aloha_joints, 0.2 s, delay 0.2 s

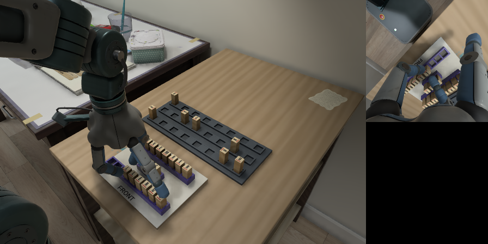R joints 46 -64 -7 135 0 52 16, 415 -46 66, 0 0 -100, 100 1 0, 19, tips 0 -19 157, 115 0 146, 0 19 157, -116 0 145. Torso joints 459. Base. Camera 236 -398 499, 54 53 -65, 68 -73 -3
[0.811, -1.116, -0.117, 2.358, 0.005, 0.900, 0.286, 0.12, 0.000, -0.019, 0.157, 0.115, 0.000, 0.146, 0.000, 0.019, 0.157, -0.116, 0.000, 0.145, 0.459, 0.000, 0.000, 0.000]

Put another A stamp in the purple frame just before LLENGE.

[0.736, -1.073, 0.028, 2.129, 0.002, 0.981, -0.102, 0.13, 0.000, -0.019, 0.157, 0.123, 0.000, 0.138, 0.000, 0.020, 0.157, -0.123, 0.000, 0.139, 0.459, 0.000, 0.000, 0.000]
